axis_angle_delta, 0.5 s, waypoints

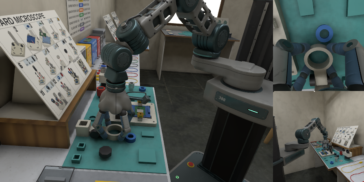R 539 -212 804, 0 0 -100, 99 -10 0, 57, tips 0 -38 156, 38 0 157, 0 38 157, -38 0 157. Base. Camera 868 204 1215, -64 -63 -43, -72 69 7

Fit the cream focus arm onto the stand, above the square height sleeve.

position: -1.9 0.7 8.3; rotation: -0.49 -0.67 -0.55 0.2; gripper: 4.2; thumb: 0.0 3.1 -1.4; index: -4.6 0.0 -2.6; middle: 0.0 -4.6 -2.6; ring: 4.8 0.0 -2.8
base: 0.0 0.0 0.0
